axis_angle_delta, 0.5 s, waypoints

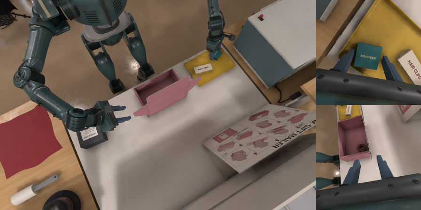R 585 -136 1083, 3 68 -73, 100 -2 3, 40. L 449 467 882, 24 11 -96, 43 -90 1, 68. Base. Camera 845 -88 1826, -29 11 -95, 48 87 -4

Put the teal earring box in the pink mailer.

right position: 0.0 0.0 0.0; rotation: 0.83 -0.20 0.52 0.2
left position: 0.0 0.0 0.0; rotation: -0.13 -0.68 -0.72 0.1; gripper: 2.3
